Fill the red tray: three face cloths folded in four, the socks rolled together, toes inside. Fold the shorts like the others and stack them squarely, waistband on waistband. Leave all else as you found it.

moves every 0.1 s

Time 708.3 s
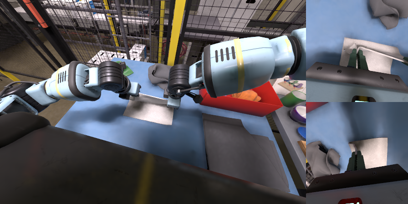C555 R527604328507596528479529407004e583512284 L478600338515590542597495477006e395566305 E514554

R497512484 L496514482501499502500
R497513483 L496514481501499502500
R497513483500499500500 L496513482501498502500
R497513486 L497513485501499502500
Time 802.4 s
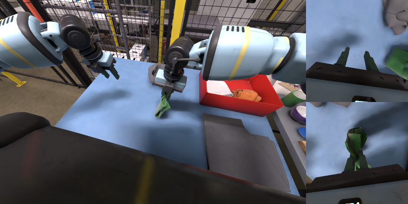C555 R517591329491600504595510470013e587523286 L453582352514597522597492476045e380535299 E514554

R496480500501508498500
R496481500501507498500
R498488500501505498500
hold
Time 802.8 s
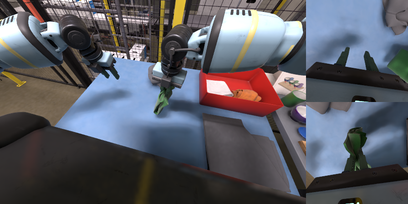C555 R516585329494600506592508462013e584518286 L453582352514597522597492476045e380535299 E514554

hold
hold
hold
hold
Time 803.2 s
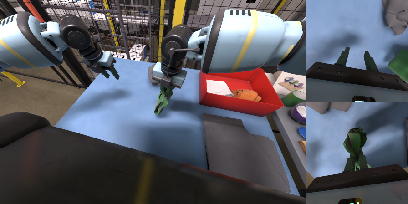C555 R516585329494600506592508463013e584517286 L453582352514597522597492476045e380535299 E514554

hold
hold
hold
hold
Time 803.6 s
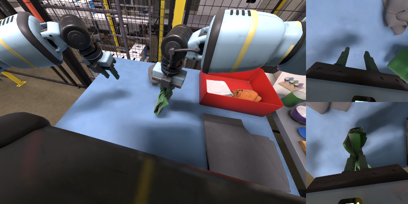C555 R516585329494600506592508463013e584517286 L453582352514597522597492476045e380535299 E514554

hold
hold
hold
hold
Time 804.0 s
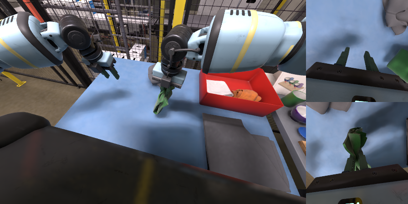C555 R516585329494600506592508463013e584517286 L453582352514597522597492476045e380535299 E514554

hold
R509491503502507501500e507490495
R518481506503513501500
R522477506504515501500
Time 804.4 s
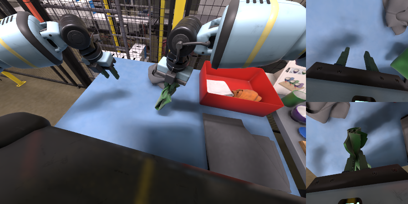C555 R521579330494599510587510452013e587514284 L453582352514597522597492476045e380535299 E514554

R521479506504516501500
R521479506504516501500
R521479506504516500490
R521478507504516500500
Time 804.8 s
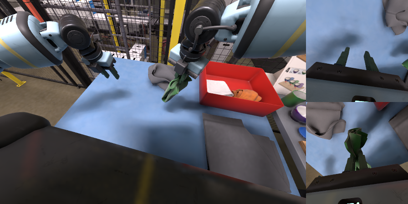C555 R530570333497598518573515433012e594508279 L453582352514597522597491475045e380535299 E514554

R521480507504515501494
R523486509504515501494
R526492511503515501494
R527494512504515501500
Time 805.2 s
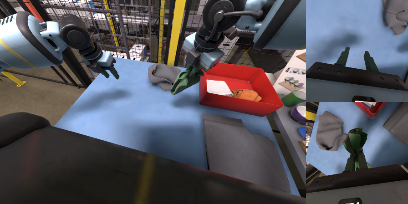C555 R541564337500597524556520419012e599505275 L453582352514597522597491476045e380535299 E514554

R526495512504515501500e510494491
R525494512504515502500
R526493513504516502500
R527495512504515501500
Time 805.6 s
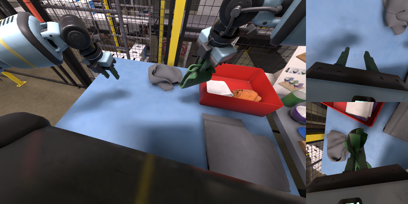C555 R553562343503596529536526410011e603503271 L453582352514597522597491476045e380535299 E514554

R526495512504515501500
R526494512504515501500
R527494513504515501500 L500500500
R528498514504514503500
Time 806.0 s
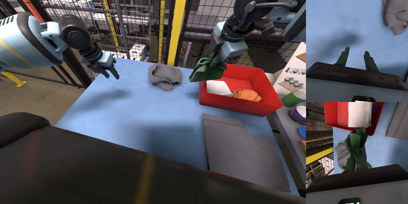C555 R564560348508594533515532406011e606503269 L453582352514597522597491476045e380535299 E514554

R530501517505512504500
R531503518505511503500
R531503518505511503500
R530503518505510503500
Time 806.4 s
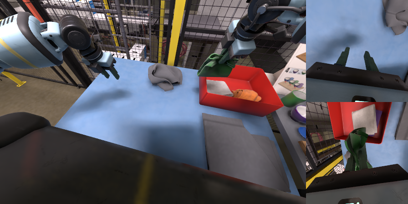C555 R578561356510592538497539408011e610507268 L453582352514597522597492476045e380535299 E514554

R530503518505510504500e504505500
R531502518505511504500
R530502517504511503500
R523510515502507502500
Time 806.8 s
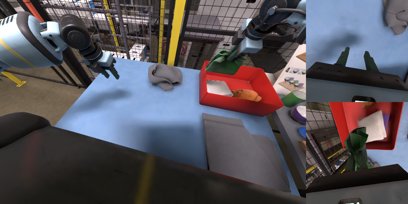C555 R591562363511590542482543412011e612510268 L453582352514597522597492475045e380535299 E514554

R515518513
R513521512500501501500
R513520511499501501500
R512520511499501501500
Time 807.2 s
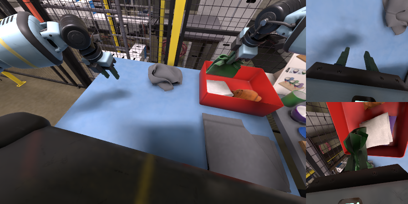C555 R597571368510591541480542411011e611516271 L453582352514597522597492476045e380535299 E514554

R511519510499501501500
R507512506
hold
R500499500
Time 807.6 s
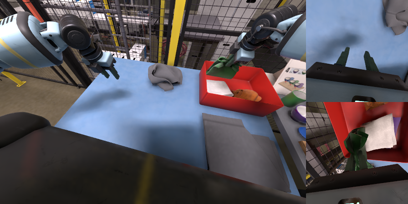C555 R600576371510591540480541411011e610520273 L453582352514597522597492476045e380535299 E514554

hold
hold
hold
hold
